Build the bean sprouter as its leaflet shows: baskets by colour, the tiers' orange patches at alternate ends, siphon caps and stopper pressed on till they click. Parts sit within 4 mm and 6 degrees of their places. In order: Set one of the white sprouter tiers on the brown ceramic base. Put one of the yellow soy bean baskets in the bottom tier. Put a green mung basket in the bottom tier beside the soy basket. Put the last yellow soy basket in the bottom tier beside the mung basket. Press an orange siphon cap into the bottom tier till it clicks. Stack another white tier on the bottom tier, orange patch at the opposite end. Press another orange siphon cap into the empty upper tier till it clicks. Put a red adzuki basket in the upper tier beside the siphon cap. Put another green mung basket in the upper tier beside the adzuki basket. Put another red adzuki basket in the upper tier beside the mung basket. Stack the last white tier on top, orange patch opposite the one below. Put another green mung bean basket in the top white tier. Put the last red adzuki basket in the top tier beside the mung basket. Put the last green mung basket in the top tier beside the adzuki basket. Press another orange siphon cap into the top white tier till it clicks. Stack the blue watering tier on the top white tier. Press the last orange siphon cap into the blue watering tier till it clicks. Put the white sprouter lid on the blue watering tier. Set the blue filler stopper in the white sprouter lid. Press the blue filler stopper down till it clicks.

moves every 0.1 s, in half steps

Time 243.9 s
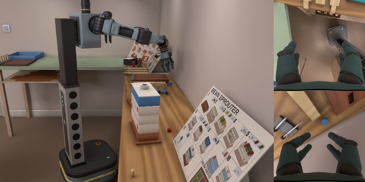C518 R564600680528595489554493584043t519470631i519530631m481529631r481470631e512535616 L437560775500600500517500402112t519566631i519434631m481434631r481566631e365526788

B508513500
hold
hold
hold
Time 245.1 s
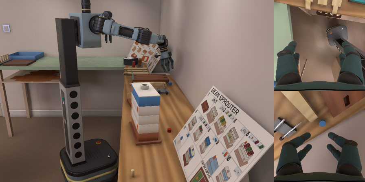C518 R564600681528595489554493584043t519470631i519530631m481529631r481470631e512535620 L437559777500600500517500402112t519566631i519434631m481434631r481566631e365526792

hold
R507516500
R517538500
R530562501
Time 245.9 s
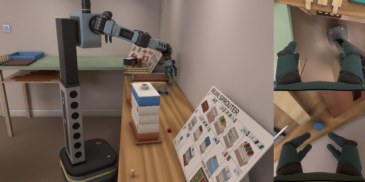C518 R572616683528595489555494584043t519470631i519530631m481529631r481470631e510541630 L437560777500600500517500402112t519566631i519434631m481434631r481566631e365526792

hold
hold
hold
hold
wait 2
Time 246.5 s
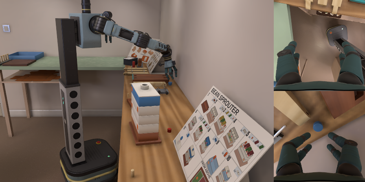C518 R572617683528595489554493584043t519470631i519530631m481529631r481470631e510542632 L437560777500600500517500402112t519566631i519434631m481434631r481566631e365526792

hold
R501500498500480500500
R501506498500460500500
R501520498500456500500
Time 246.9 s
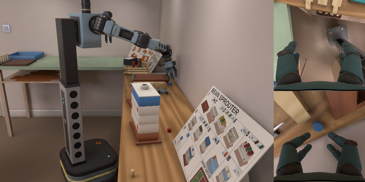C518 R573618683530595493542493591043t519470631i519530631m481529631r481470631e510542630 L437560777500600500517500402112t519566631i519434631m481434631r481566631e365526792

R500536500501468498500
R499548497501484498500
R498550499t500505500i500495500m500495500r500504500
R498534499500498500500
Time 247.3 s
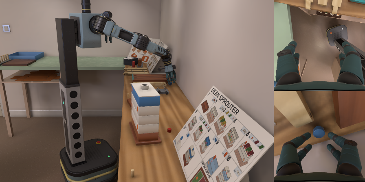C518 R573626683530595497532493594040t519472631i519528631m481528631r481471631e509545631 L437560777500600500517500402112t519566631i519434631m481434631r481566631e365526792

R497518498i500495500r500504500
Rt500505500i500495500m500495500r500504500
Ri500495500m500496500r500504500
Rt500504500i500495500m500496500r500504500
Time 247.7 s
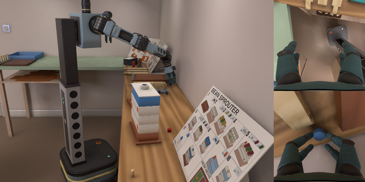C518 R573628683530595497532493595029t519478631i519523631m481522631r481476631e508547632 L437559777500600500517500402112t519566631i519434631m481434631r481566631e365526792

R498498499t500505500i500495500m500496500r500504500
Rt500499500i500501500m500496500r500504500
Rt500499500m500496501r500504501
Ri500500499m500496500r500504500
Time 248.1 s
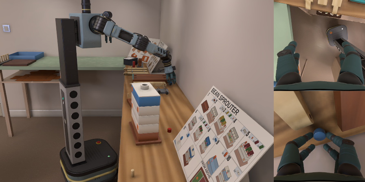C518 R573628683530595497532493595030t519477631i519524631m481518631r481480631e508547632 L437560777500600500517500402112t519566631i519434631m481434631r481566631e365526792

Rm500495500r500504500
Rm500495500r500505500
Rm500495500r500505500
Rm500495500r500505500
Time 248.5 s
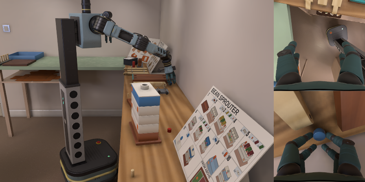C518 R573628683530595497532493595030t519477631i519523631m481513631r481485631e508547632 L437560777500600500517500402112t519566631i519434631m481434631r481566631e365526792

Rm500495500r500505500
Rm500495500r500505500
Rm500495500r500505500
Rm500495500r500505500
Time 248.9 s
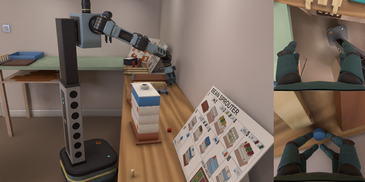C518 R573628683530595497532493595030t519477631i519523631m481507631r481491631e508547632 L437560777500600500517500402112t519566631i519434631m481434631r481566631e365526792

Rm500496500r500505500
Rt500501500i500499500m500499500r500501500
Rt500506498i500492498m500493496r500507496
Rt500510497i500486496m500486493r500513493
R498494499t500512496i500483494m500484491r500516491
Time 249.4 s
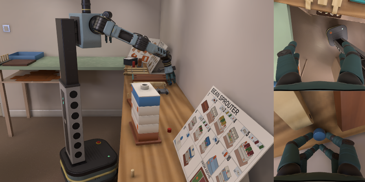C518 R573628683530595497532493595027t519479631i519522631m481505631r481493630e508547632 L437560777500600500517500402112t519566631i519434631m481434631r481566631e365526792

R498470499500504500500r500515493
R498442496502508501500t500510497i500484495e514470480
R494414484502514501500
R489404463500516500500
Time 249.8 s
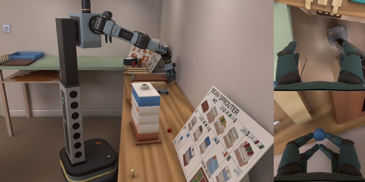C518 R573619683530595496536493593026t519480630i519521630m481505630r481494630e510542628 L437560777500600500517500402112t519566631i519434631m481434631r481566631e365526792

R480412430500518500500
R471430398500520500500
R465446374499522502500
R459454361499524502500
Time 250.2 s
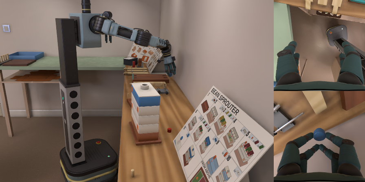C518 R569606668530595493546492588026t519480630i519521631m481505630r481494630e510536609 L437560777500600500517500402112t519566631i519434631m481434631r481566631e365526792

R458458355499524502500
R457460354501524503500
R457460354501524503500
R457460354498524503500
